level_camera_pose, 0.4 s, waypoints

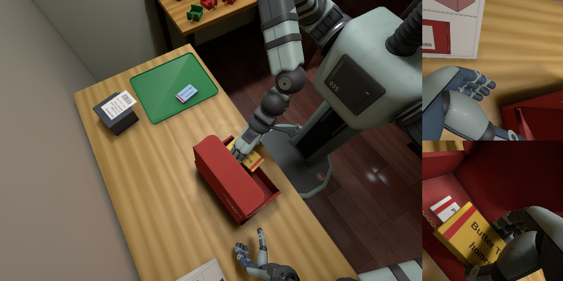R 93 649 230, 1 100 0, -72 1 -70, 54, tips 13 7 105, 18 73 106, 4 74 105, -10 74 102. L 87 644 -22, -15 47 87, 61 -65 46, 70, tips 12 2 104, 18 -80 105, 3 -80 105, -11 -81 102. Base. Camera 759, -2 92 39, 100 3 0
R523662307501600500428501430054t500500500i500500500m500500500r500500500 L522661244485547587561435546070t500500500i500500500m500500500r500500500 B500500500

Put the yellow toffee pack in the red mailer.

R517669294501600500428501430039t500515499i500493500m500496500r500497500 L522661245485547587561435546069r500499500
